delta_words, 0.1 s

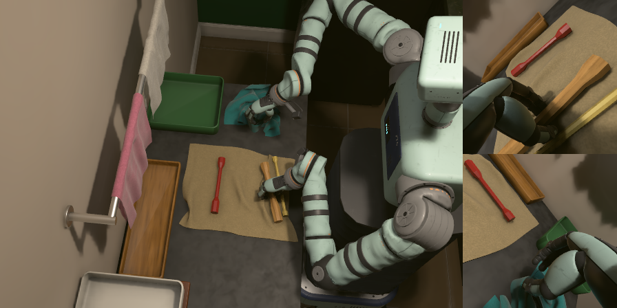R 109 1377 840, 0 100 0, -100 0 -5, 23, tips 13 21 104, 18 57 105, 3 57 105. L 145 1450 624, 0 100 1, 98 0 19, 26, tips 13 -20 104, 18 -59 105, 3 -58 105. Base. Camera 1471, 1 89 46, 100 -2 0

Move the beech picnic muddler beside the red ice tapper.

R right 0 open 1t500501500m500500500 L right 0 close 8t500497500i500505500m500504500
